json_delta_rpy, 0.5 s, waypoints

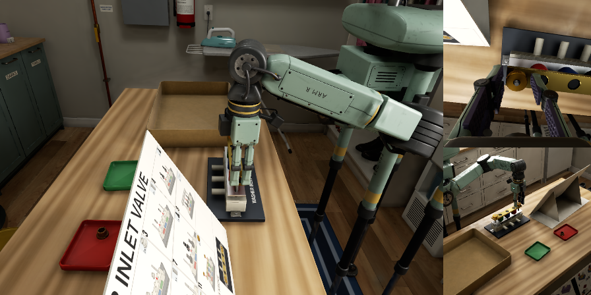R 574 323 1004, 0 0 -100, 13 -99 0, 40. Base. Camera 638 844 1383, -4 -85 -52, -100 2 4

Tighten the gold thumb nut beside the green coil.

{"arm": {"position": {"x": -1.5, "y": -15.4, "z": 33.4}, "rotation": {"roll": 0.3, "pitch": 0.2, "yaw": 28.4}}, "base": {"forward": -0.7, "left": 0.4, "turn_left": 0.0}}
